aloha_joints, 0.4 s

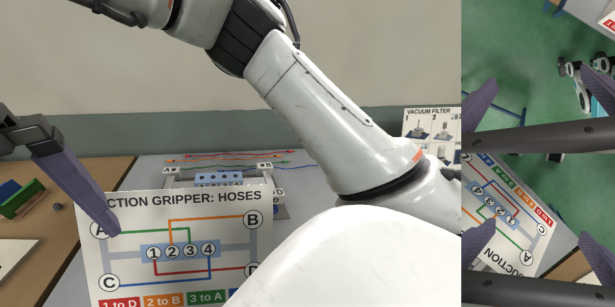R joints 121 2 -75 90 -58 104 -84, 299 58 350, 0 0 -100, 0 100 0, 128. L joints 4 130 20 100 134 -102 21, 330 387 389, 0 0 -100, 0 -100 0, 128. Torso joints 401. Base. Head -41 37. Camera 136 -57 524, 60 -52 -61, -65 -76 0
[0.073, 2.262, 0.346, 1.741, 2.345, -1.789, 0.361, 1.00, 2.104, 0.029, -1.310, 1.573, -1.020, 1.808, -1.458, 1.00, 0.401, 0.000, 0.000, 0.000, -0.712, 0.650]

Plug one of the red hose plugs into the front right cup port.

[0.070, 2.267, 0.350, 1.738, 2.348, -1.789, 0.362, 1.00, 2.117, 0.085, -1.339, 1.570, -0.989, 1.780, -1.499, 1.00, 0.400, 0.000, 0.000, 0.000, -0.717, 0.650]
